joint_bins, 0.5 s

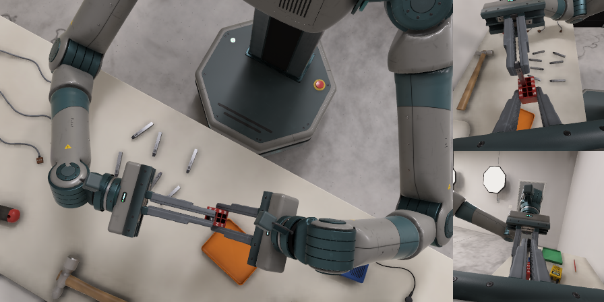R joints 53 18 -41 90 -56 64 -57, 587 97 256, -26 97 0, 97 26 -1, 7. L joints 53 37 -30 117 -94 92 -12, 576 119 181, 17 -64 -75, -97 -26 0, 33. Torso joints 677. Camera 573 128 1003, -14 -8 -99, -48 88 0

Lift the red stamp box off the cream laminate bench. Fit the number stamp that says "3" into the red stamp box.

127 127 128 125 129 131 124 0 128 128 128 128 128 128 128 45 128
